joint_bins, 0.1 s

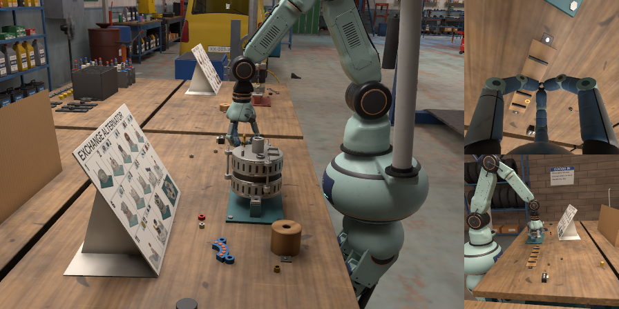R joints -5 14 124 -1 36 12, 388 32 90, 1 0 -100, 99 -12 1, 10, tips 0 -13 132, 11 6 132, -11 6 132. Torso joints 309. Base. Camera 358 1418 536, 4 -95 -32, -100 -5 3

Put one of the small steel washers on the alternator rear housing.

118 120 129 126 135 146 0 128 128 128 128 128 128 128 128 128 128 128 128 128
